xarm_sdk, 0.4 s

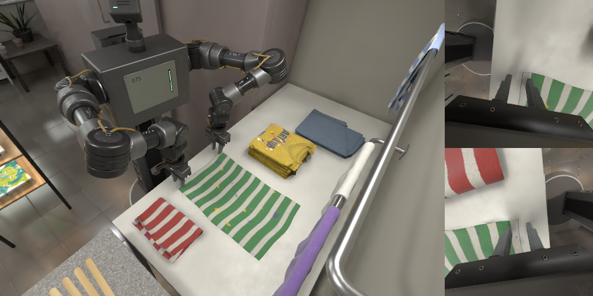R 384 -87 843, -2 0 -100, -99 -14 2, 31. L 346 156 844, -2 0 -100, 99 14 -2, 31. Base. Camera 919 -364 1649, -50 49 -72, 67 74 4
right.set_servo_cartesian([384.5, -87.1, 842.8, 178.7, 0.0, -81.8])
right.set_gripper_position(237)
left.set_servo_cartesian([346.2, 156.1, 843.7, -178.6, -0.1, 98.2])
left.set_gripper_position(236)
base.move(0.0, 0.0, 0.0)

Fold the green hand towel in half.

right.set_servo_cartesian([375.3, -90.9, 883.0, 174.9, 0.1, -81.9])
right.set_gripper_position(353)
left.set_servo_cartesian([344.3, 155.1, 883.4, -175.1, 0.1, 98.3])
left.set_gripper_position(352)
